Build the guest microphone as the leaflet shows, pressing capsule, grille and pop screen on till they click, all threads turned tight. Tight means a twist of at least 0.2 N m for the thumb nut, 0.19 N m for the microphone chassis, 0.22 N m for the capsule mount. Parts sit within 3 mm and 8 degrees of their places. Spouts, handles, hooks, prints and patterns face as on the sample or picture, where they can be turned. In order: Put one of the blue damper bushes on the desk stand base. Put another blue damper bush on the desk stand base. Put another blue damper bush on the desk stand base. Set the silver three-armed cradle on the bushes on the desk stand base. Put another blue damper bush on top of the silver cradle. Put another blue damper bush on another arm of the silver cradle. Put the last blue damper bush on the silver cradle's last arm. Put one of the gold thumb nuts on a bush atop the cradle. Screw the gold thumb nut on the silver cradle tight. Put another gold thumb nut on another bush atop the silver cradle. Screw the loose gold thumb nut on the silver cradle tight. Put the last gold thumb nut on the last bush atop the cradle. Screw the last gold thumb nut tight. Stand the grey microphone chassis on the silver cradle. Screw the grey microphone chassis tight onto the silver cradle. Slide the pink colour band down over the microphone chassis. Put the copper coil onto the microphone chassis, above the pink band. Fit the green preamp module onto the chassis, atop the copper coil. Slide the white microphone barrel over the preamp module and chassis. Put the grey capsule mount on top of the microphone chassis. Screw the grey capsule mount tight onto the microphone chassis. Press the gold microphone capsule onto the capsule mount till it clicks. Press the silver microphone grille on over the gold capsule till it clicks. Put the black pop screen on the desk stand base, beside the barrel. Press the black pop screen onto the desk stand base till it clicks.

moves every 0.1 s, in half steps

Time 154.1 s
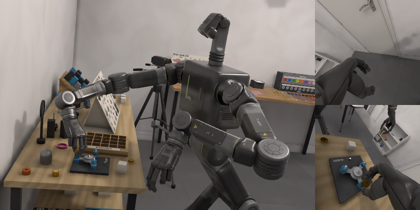C515 R438654585500600500568500426022t515527625i524564626m507564625r490540566l479539560e469591657 L521638505500600500552500586045t515483624i524423626m507424626r490460566l478461560e600594485

R502498502498520500500t502520494i499490497m499492497r500500497l501500497
R502498500498544500500t502518494r500500497l501501497
R502496502500570500500t502519494m500492497r500500497e499496581
R502498502500586500500r500500497l500500498
R502498502500586500500r500500497l500500498
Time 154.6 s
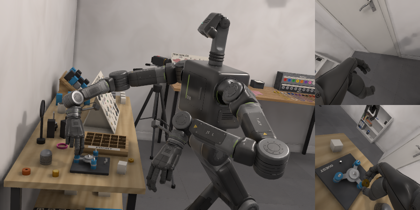C515 R438654586500600501537501407019t515529624i524563625m506563625r490540561l479540555e468591671 L521638506500600500552500586045t515483624i524423626m507424626r490460566l478461560e600594485

R502498500498578500500l500500498e499474554
R502496500498570500500i498491497r500501497l500501498
R502496500498564500500
R502498500500562500500
R502498500500560500500t503519494r499501499l500501499
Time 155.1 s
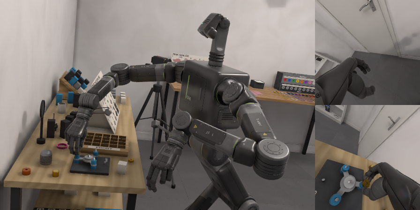C515 R438655586500600501468500405019t514529624i524562625m506563625r491541557l479540552e468584680 L521638506500600500552500586045t515483624i524423626m507424626r490460566l478461560e600594485

R502498500500564500500
R500498502500570500500
R500498502500582500500t504519494r500501499l500501499
R500498500500596500500
R500498500500604500500e500528439
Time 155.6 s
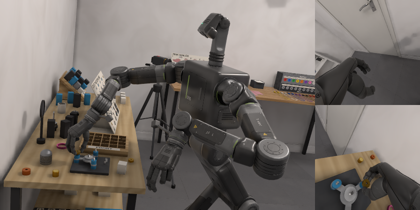C515 R438655585500600500416500446019t514530624i524562625m506564625r490542556l478542551e468589676 L521638506500600500552500586045t515483624i524423626m507424626r490460566l478461560e600594485

R500498502500606500500
R500496502500608500500
R500496502502610500500e509526402
R500498502502610500500
R500496502502604500500
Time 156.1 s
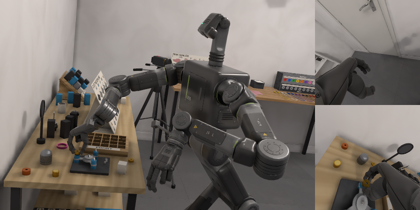C515 R438654585500600499407500536018t514529624i524562625m506564625r490542556l478542551e470596655 L521638506500600500552500586045t515483624i524423626m507424626r490460566l478461560e600594485

R502496502500588498500e521512418
R502498502500564498500
R502496502502536498500
hold
Rt505516495i499493498m500493497r500501500
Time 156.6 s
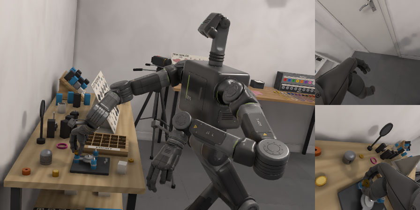C515 R438654585500600500434500575018t514530624i524562625m506564625r490542556l478542551e474598642 L521638505500600500552500586045t515483624i524423626m507424626r490460566l478461560e600594485

Rt505513497i499494499m500494498
Ri499494498
R502498502
R502498502498498500500t501506498i499497499m500497499
R502498502498492500500t499500500i500499500m500499500
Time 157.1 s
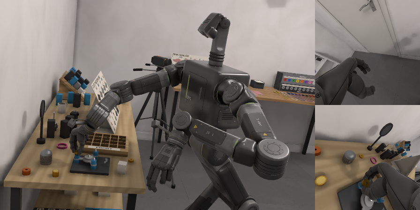C515 R438654585500600500434500575019t515530624i524563625m506564625r490543556l478542551e474598642 L521638506500600500552500586045t515483624i524423626m507424626r490460566l478461560e600594485

R500498502500480500500t499499500i500501500m500501500
R500498502500464500500t500499500i500501500m500502500
R500498502500440500500t500498500i500502500m500502500
R501498504500416500500t500497500i500503500m500503500e477480576
R501498504500400500500i500503500
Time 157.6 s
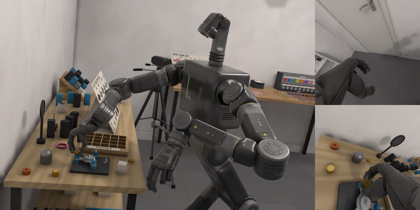C515 R438654585500600500413500549025t515527624i524566626m506567625r490543556l478542551e471596653 L521638505500600500552500586045t515483624i524423626m507424626r490460566l478461560e600594485

R501498504498396500500i500503500r500499501l500500501
R502498502498394500500r500498503l500498504e491474592
R502496502500394500500r500497504l500499503
R502496502500396500500r500499506l500499504
R502500502498400498500i499500500r500499504l500500503e498468558
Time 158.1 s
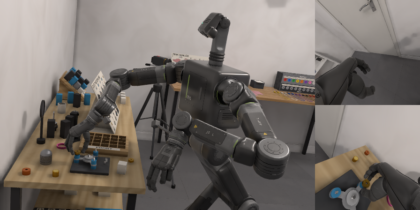C515 R438654585500600501413501451029t515525624i524569626m506569625r490540561l478541554e469590675 L521638506500600500552500586045t515483624i524423626m507424626r490460566l478461560e600594485

R497498504498408498500l501498504
R497498504498420500500r500500502
R498496502498430500500r500500502l501499503
R498498502498438500500r500500502
R496496499498442500500r500500502
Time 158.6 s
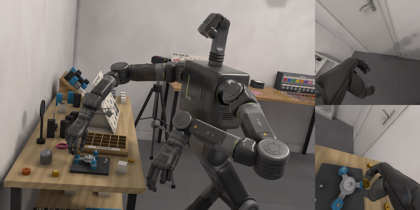C515 R438654586500600501465501406029t515525624i523569626m506569625r490540565l479539559e468583680 L521638506500600500552500586045t515483624i524423626m507424626r490460566l478461560e600594485

R500498500498442500500
R502498502500436500500
R502498502500430500500
R500498502500422500500
R502500500500412500500
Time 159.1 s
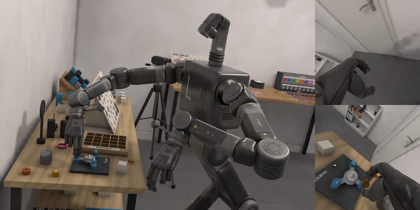C515 R438654586500600501524501403029t515525624i523569626m506569625r490540566l479539560e468589672 L521638506500600500552500586045t515483624i524423626m507424626r490460566l478461560e600594485

R502498500498414500500e500506411
R502496500498428500500
R500496502500452502500
R502500502500478502500
R501498504
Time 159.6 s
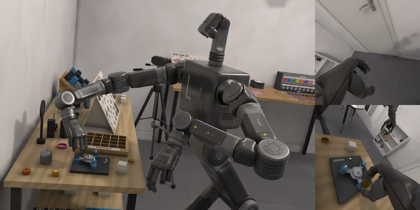C515 R438654585500600500569500428029t515525624i523569626m506569625r490540566l479539560e468590656 L521638505500600500552500586045t515483624i524423626m507424626r490460566l478461560e600594485

hold
R499498504502500500500
hold
hold
R502498502
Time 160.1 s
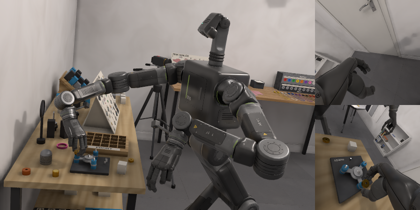C515 R438654585500600500570500428029t515525624i523569626m506569625r490540566l479539560e468590655 L521638505500600500552500586045t515483624i524423626m507424626r490460566l478461560e600594485

R502498502500498500500t500505500i500494500m500495500
R501498504500492500500
R502498502498490500500t500505500i500494500m500495500
Rt501502499i500499499m500499499
R502498500500498500500t501510497i500496498m500497498r500500498l500500498
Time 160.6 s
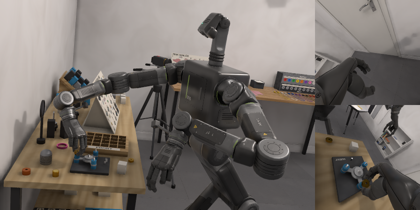C515 R438654585500600500573500432022t515527625i524564626m506564626r490540566l479539560e469590654 L521638506500600500552500586045t515483624i524423626m507424626r490460566l478461560e600594485

Rt502518495i499493498m500494497r500500497
R502496502500510500500t502520494i499491498m500492497r500500497l501500497
R502496502500532500500t501520494i498491497r500500497
R502498502500558502500i498490497m499492497r500500497l501501497e494498576
R500498502500582502500t502520494r500500497
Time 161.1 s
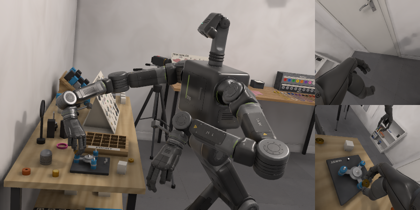C515 R438655586500600501557501418019t514529624i523563625m507563625r490540561l479539556e468590662 L521638506500600500552500586045t515483624i524423626m507424626r490460566l478461560e600594485

R500496502498592500500i499491497r500500497l500500498
R500498502498590500500r500501497l500500498
R500496500498580500500e497466550
R500496500498570500500t502516495i498492498m500493498r499501498l500501498
R500498500498564500500t502514496i499494498m500494498
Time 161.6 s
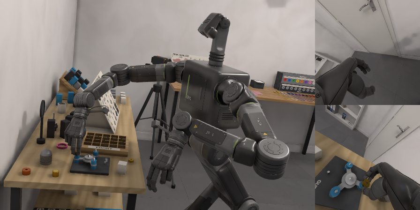C515 R438654586500600501493501400019t514530624i524562625m506563625r491541558l479540553e468584678 L521638506500600500552500586045t515483624i524423626m507424626r490460566l478461560e600594485

R500498500500560500500r500501499
R500498500500560500500l500501499
R502498500500562500500t502514496r500501499
R502498500500570500500
R500498500500584500500
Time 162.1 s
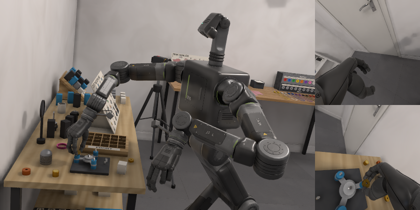C515 R438655586500600501437501422019t514530624i524562625m506564625r490542556l478542551e467583679 L521638506500600500552500586045t515483624i524423626m507424626r490460566l478461560e600594485

R500498502498596500500t503515495i498493498m500492497r500501499e500528460
R500498502500604500500t504517495i498492498
R500498500500608500500t504519493i498491497m499491496
R500498500500612500500t503519494e505528408
R500498502502610500500
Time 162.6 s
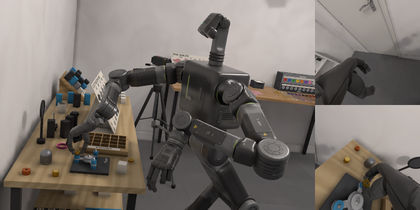C515 R438655585500600499400500492018t514530624i523562625m506564625r490543556l478542551e468591663 L521638506500600500552500586045t515483624i524423626m507424626r490460566l478461560e600594485

R500498502502610500500m500491497
R502498502502598500500e520518410
R502498502502578498500
R501498504500550498500
R501498504500524498500t504517495i499492498m500492497
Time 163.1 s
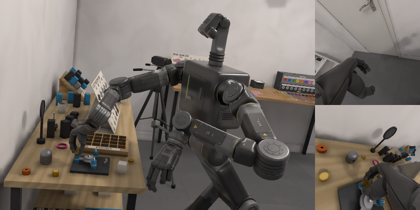C515 R438655585500600500429500570018t514530624i523562625m506564625r490543555l478542551e472595644 L521638505500600500552500586045t515483624i524423626m507424626r490460566l478461560e600594485

Rt504515495i499493498
Rt503513496i499494498m500494497
R502498502
R502498502500496500500t501507498i499497499m500497499
R502496502500492500500t500501500i500500501m500500501
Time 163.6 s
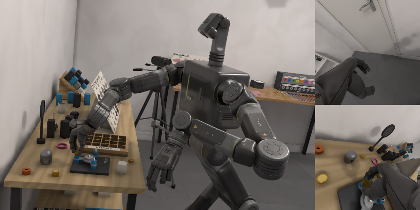C515 R438655585500600500431500572019t515529624i524563625m506564625r490543556l478542551e472595643 L521638506500600500552500586045t515483624i524423626m507424626r490460566l478461560e600594485

R502496502500478500500t500499500i500501500m500501500
R502498502500460500500t500499500i500501500m500501500
R500498502498436500500t500498500i500502500m500502500
R500498502498410500500t500498500i500502500m500503500e479478578
R501498504500394500500t500497500i500503500m500503500
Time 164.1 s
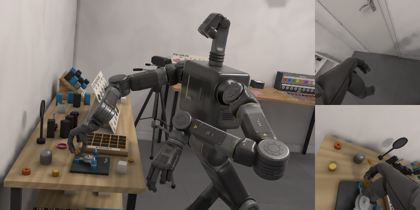C515 R438654585500600500406500534025t515526624i524566626m506567625r490543555l478542551e469593655 L521638505500600500552500586045t515483624i524423626m507424626r490460566l478461560e600594485

R501498504500388500500t500498500r500500501l500500501e487470597
R502498502498388500500r500499504
R502498502498386500500i500501500r500497505l501498505e498468585
R502498502498392500500r500498506l500499503
R500496502498402500500r500499503l501497504
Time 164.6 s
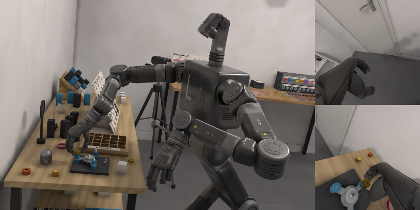C515 R438655585500600501415501447029t515525624i524569626m506569625r490541560l479540554e467585676 L521638506500600500552500586045t515483624i524423626m507424626r490460566l478461560e600594485

R500498502498414500500r500500502l501498503
R498496502498426500500r500500502
R498498502498436500500
R496496501500440500500r500500502l500501501
R498498502500440500500r500500502
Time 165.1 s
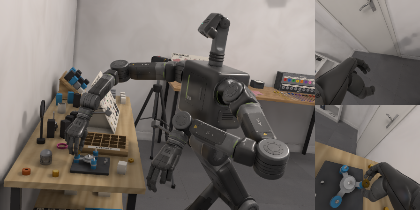C515 R438655586500600501474501404029t515525624i524569626m506569625r490540564l479538558e467581679 L521638506500600500552500586045t515483624i524423626m507424626r490460566l478461560e600594485

R500498500500434500500l500501501
R502500502500426500500l500500501
R502498502498414500500
R502498500498412500500e500520427
R504498501498424500500
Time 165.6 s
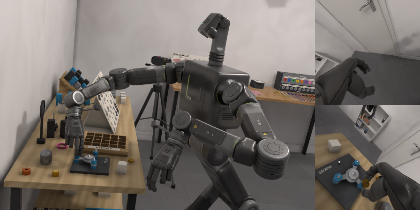C515 R438655586500600500539500408029t515525624i524569626m506569625r490540566l479539559e468589668 L521638506500600500552500586045t515483624i524423626m507424626r490460566l478461560e600594485

R502496500500446502500
R502498502500474500500
hold
hold
hold
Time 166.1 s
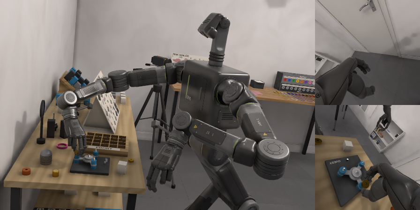C515 R438654585501600500561499420029t515525624i524569626m506569625r490540566l479539559e468589660 L521638506500600500552500586045t515483624i524423626m507424626r490460566l478461560e600594485

hold
R500498502500494502500t500502500i500496500m500498500
R500498502500490502500t500504500i500494500m500495500
R502498502500492500500t500504500i500494500m500495500
R502498502t500504500i500495500m500495500
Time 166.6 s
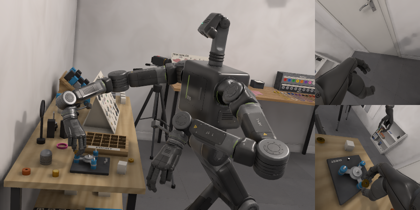C515 R438654585500600500564500423023t515527624i524564626m506565625r490540566l479539559e468589658 L521638505500600500552500586045t515483624i524423626m507424626r490460566l478461560e600594485

Rt500503499i500497499m500499499
R501498504500504500500t501508498i499496498m500497498r500500498l500501498
R501498504500522500500t501512497i499494498m500495498r500500497l501500497
R502498502500544500500t501513497i499493498m500495498l501500497
R500498502500570502500t502514496i499492498m499493498r500500497l501501498e498488576
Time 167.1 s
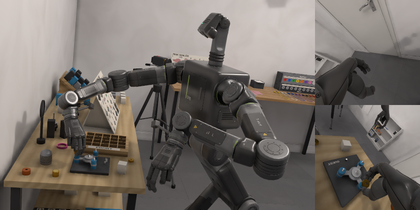C515 R438655585500600500552500415019t514529624i524562625m507564625r491540563l479539557e468590664 L520638505500600500552500586045t515483624i524423626m507424626r490460566l478461560e600594485

R499498504500586502500r500500497l500500498
R499496504500586500500t503514496i498492498l500500498
R500498502498578500500t503515496i498491497m500492497r500500497l500500498e496460542
R502498502498568500500t503516496i498490497m500491497l500501498
R502496502498560500500t502515496i498491497m500493497r499501497l500501498
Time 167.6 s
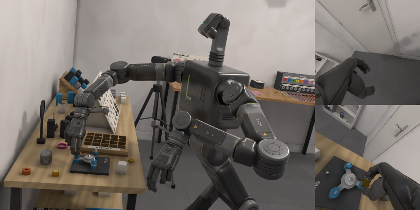C515 R438655586500600500485500401018t515529624i524562626m506563625r491540559l479540553e467581678 L521638506500600500552500586045t515483624i524423626m507424626r490460566l478461560e600594485

R502498502500558498500t502513497i498492498l500501498
R502498500500556498500t502514496
R502498502500560500500i498491497r500501499l500501499
R502498502500568500500t503516495i498490497m500492497
R502498502500584500500t504518494m500491496r500502499
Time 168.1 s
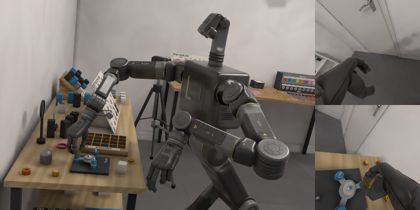C515 R438655586500600500442500418019t514530624i524562626m506564625r490541557l478541551e467579678 L521638506500600500552500586045t515483624i524423626m507424626r490460566l478461560e600594485

R502498502500598500500t504519494i498489496m500490496
R502498500500606500500e499528435
R500498500500610500500t503518494
R500498500502612500500
R502498502502614500500e512528401
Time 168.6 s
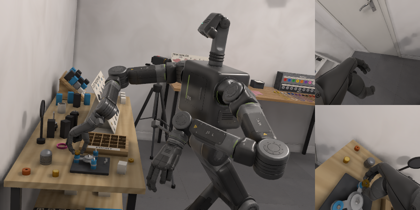C515 R438655586500600499400500502018t514529624i524562625m506563625r490543556l478542551e467587663 L521638506500600500552500586045t515483624i524423626m507424626r490460566l478461560e600594485

R502498502502614500500
R502498500502608500500
R502498502500592498500
R504498503500566498500e518508442
R504498503500538498500t505519494
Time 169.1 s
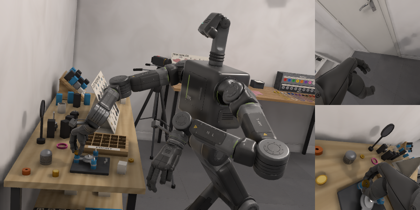C515 R438655586500600499432500573018t513529624i524561625m506563625r490543556l478542551e472593642 L521638505500600500552500586045t515483624i524423626m507424626r490460566l478461560e600594485

Rt505516495i499492497m500492497
Rt504513497i499493498m500494498
hold
Rt502510497i499494498m500495498
R502498500500494500500t500503499i499498499m500498499
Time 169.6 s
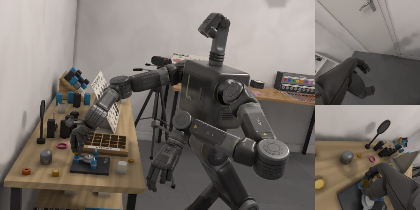C515 R438655586500600500440500580019t515529624i524562625m506563625r490543556l478542551e473592640 L521638506500600500552500586045t515483624i524423626m507424626r490460566l478461560e600594485

R500498500500486500500t500499500i500500499m500501500
R500498502500470500500t500499500i500501500
R502498502500452500500t500498500i500501500m500501500
R502498502500426500500t500498500i500502500m500502500
R500498502498404500500t500496500i500504500m500504500e476474584
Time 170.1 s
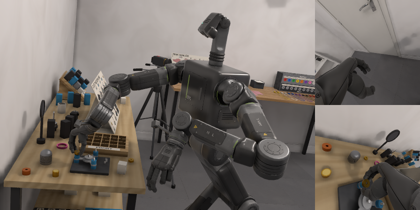C515 R438655585500600500416500554024t515527624i524565625m506566626r490543556l478542551e470591648 L521638505500600500552500586045t515483624i524423626m507424626r490460566l478461560e600594485

R499498504498392500500t500498500
R501496504500390500500r500500501l500500501
R501496504500390500500i500501500r500500503e493474592
R502498502498392500500i499501500r500499503l501498505
R502498502498394500500r500498506l500499503e499466566
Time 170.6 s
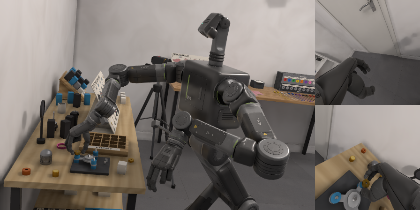C515 R438655585500600501408500462030t515524624i524569625m506569626r490542559l478541553e467584671 L521638506500600500552500586045t515483624i524423626m507424626r490460566l478461560e600594485

R500498502498398500500r500498505l501497504
R498496502498412500500r500500504l501498503
R497498504498424500500r500500502l501499503
R498496502498438500500r500500502
R496496501500446500500
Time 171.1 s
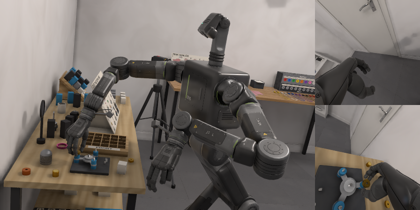C515 R438655586500600500459500409030t515524624i524569625m506569626r490541565l479538558e466577678 L521638506500600500552500586045t515483624i524423626m507424626r490460566l478461560e600594485

R498498502500446500500r500500501l500501501
R500498502500446500500
R500500502500438500500
R502498500500432500500
R504498501498436500500
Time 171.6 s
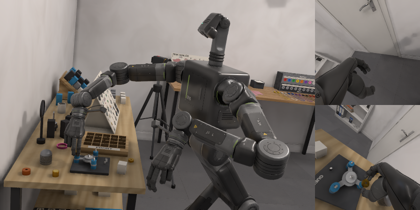C515 R438655586500600501504501400030t515524624i524569625m506569626r490541566l479539559e467584674 L521638506500600500552500586045t515483624i524423626m507424626r490460566l478461560e600594485

R502496500498448500500
R502498502498470500500
R502498502500488500500
hold
hold
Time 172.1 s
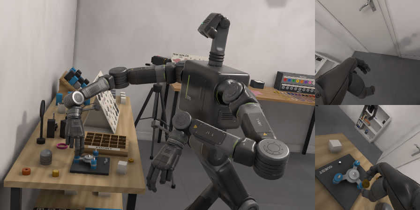C515 R438655586501600500534500406030t515524624i524569625m506569626r490541566l479539559e467587670 L521638506500600500552500586045t515483624i524423626m507424626r490460566l478461560e600594485

R500498502500496502500t500502500i500497500m500497500
R500498502500490502500t500504500i500495500m500495500
R502498500500492500500i500495500m500494500
R502498500t500504500i500495500m500495500
Rt500499500i500499500m500499500
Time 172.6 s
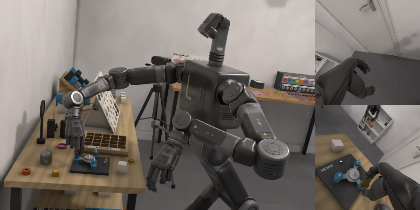C515 R438655585500600500538500408022t515527624i524565626m506564626r490541566l479539559e467588668 L521638506500600500552500586045t515483624i524423626m507424626r490460566l478461560e600594485

R501498504500502500500t501507498i500497499m500497498r500500499l500500499e498492502
R501498504500518500500t501515496i499494498m500494497r500500497l500500497
R499498504500540500500t502520494i499491497m500491496
R500498502500560502500r500500497l501501497
R500498502500570502500i498490497m499490496r500500497e497458538
